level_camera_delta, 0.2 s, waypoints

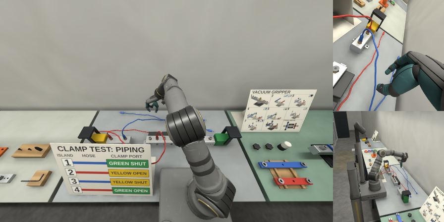R -84 505 448, 4 99 -14, -97 7 22, 16, tips 13 19 104, 13 59 105, 5 36 62. Base. Camera 701, 0 75 66, 100 0 0

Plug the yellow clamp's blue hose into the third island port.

R565518518514512488500t501500500i499500500m500500500 B500500500
